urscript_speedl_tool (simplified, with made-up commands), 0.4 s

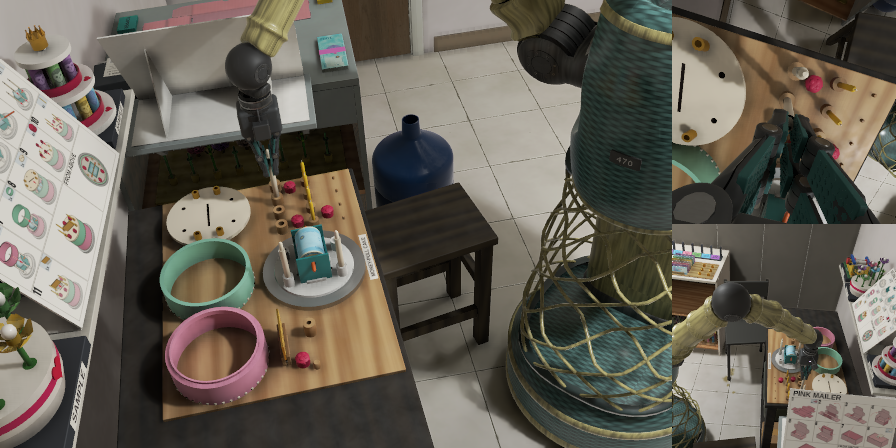R -246 969 1203, -1 100 0, 99 1 16, 6. Camera 1104, -8 69 72, 99 11 0

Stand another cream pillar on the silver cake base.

speedl(in_tool([-0.010, 0.004, -0.174, -0.01, 0.01, 0.00]), a=5)
rq_move(255)
